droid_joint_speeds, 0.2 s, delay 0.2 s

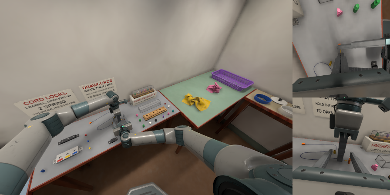R joints 41 10 -88 91 -31 -67 -92, 660 106 54, 92 24 -31, 25 -97 0, 75. L joints 67 21 -86 75 -110 80 -21, 667 109 25, 0 0 -100, -97 -25 1, 2. Torso joints 800. Base. Camera 138 -16 731, 72 -15 -67, -21 -98 0

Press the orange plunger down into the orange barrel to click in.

[0.00, 0.00, 0.00, 0.00, 0.00, 0.00, 0.00, 0.41, 0.00, 0.00, 0.00, 0.00, 0.00, 0.00, 0.00, 1.00, 0.000, 0.000, 0.000, 0.00]
